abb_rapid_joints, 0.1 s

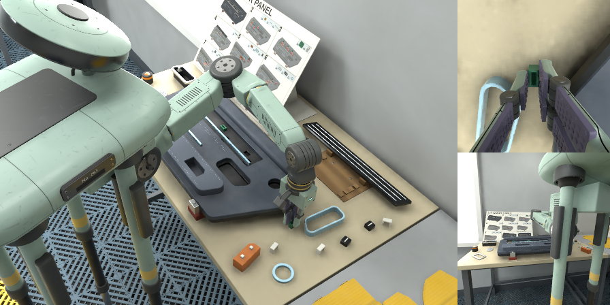R joints 0 102 88 116 78 87 73, 446 -374 853, 0 0 -100, 16 99 0, 11. Torso joints 618. Base. Camera -319 -746 1903, 57 45 -69, 62 -79 0
MoveAbsJ [0.3,101.9,87.7,116.5,78.2,86.6,72.6], vmax, fine, tool0;
g_MoveTo 11.3;
Set_torso [618.3];
Set_base [0.0,0.0,0.0];

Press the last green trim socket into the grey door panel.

MoveAbsJ [0.3,101.9,87.7,116.3,78.1,86.7,72.7], vmax, fine, tool0;
g_MoveTo 0.0;
Set_base [0.0,0.1,0.0];
